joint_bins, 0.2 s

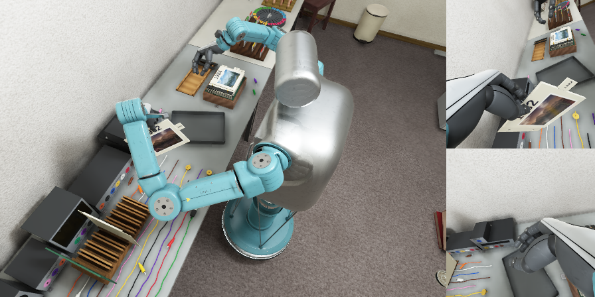R joints 80 51 -52 122 73 -79 104, 482 -118 373, -1 73 -68, 91 -28 -31, 22, tips 15 28 124, 24 66 125, 6 66 125. L joints 72 42 -35 99 83 -96 3, 497 200 346, -14 -6 -99, -68 73 6, 0, tips 15 -37 124, 25 -51 125, 6 -54 125. Torso joints 326. Base. Camera 40 640 1110, 21 -52 -83, -90 -44 5

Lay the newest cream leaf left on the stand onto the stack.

128 128 128 128 128 128 128 60 128 128 128 128 128 128 128 128 128 134 110 118 126 116 126 170 0 128 128 128 128 128 128 128 128 128 128 128 128 128
